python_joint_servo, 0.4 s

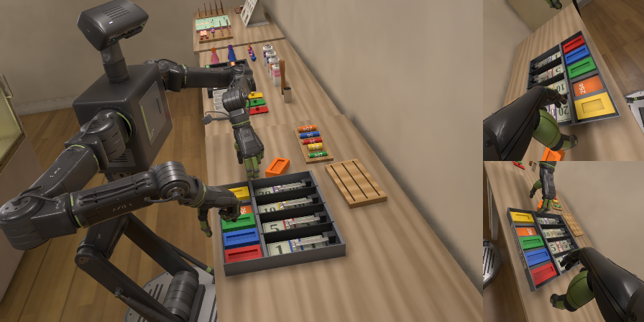R joints 92 97 -88 122 109 -60 -31, 353 -343 182, 1 0 -100, 63 78 0, 59, tips 15 10 124, 24 84 125, 7 84 126, -10 40 66, -21 39 59. L joints 71 32 -79 122 64 -76 31, 359 14 105, -11 15 -98, -53 83 19, 66, tips 15 -6 124, 24 -87 126, 6 -88 125, -10 -41 66, -21 -39 60. Torso joints 453. Base. Camera 598 -1096 847, -19 83 -53, 98 14 -12
right.servo_j([1.604, 1.689, -1.541, 2.123, 1.906, -1.049, -0.537])
right.gripper.move(0.059)
right.move_thumb(0.015, 0.010, 0.124)
right.move_index(0.024, 0.084, 0.125)
right.move_middle(0.007, 0.084, 0.126)
right.move_ring(-0.010, 0.040, 0.066)
right.move_little(-0.021, 0.039, 0.059)
left.servo_j([1.239, 0.553, -1.372, 2.135, 1.117, -1.333, 0.542])
left.gripper.move(0.066)
left.move_thumb(0.015, -0.006, 0.124)
left.move_index(0.024, -0.087, 0.126)
left.move_middle(0.006, -0.088, 0.125)
left.move_ring(-0.010, -0.041, 0.066)
left.move_little(-0.021, -0.039, 0.060)
torso.move(0.453)
base.move(0.000, 0.000, 0.000)

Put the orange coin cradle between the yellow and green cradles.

right.servo_j([1.604, 1.690, -1.541, 2.121, 1.907, -1.050, -0.539])
right.gripper.move(0.058)
right.move_middle(0.007, 0.083, 0.126)
right.move_ring(-0.010, 0.041, 0.066)
left.servo_j([1.167, 0.754, -1.334, 2.177, 0.975, -1.266, 0.698])
left.move_index(0.023, -0.088, 0.126)
left.move_middle(0.006, -0.088, 0.126)
left.move_little(-0.022, -0.039, 0.059)
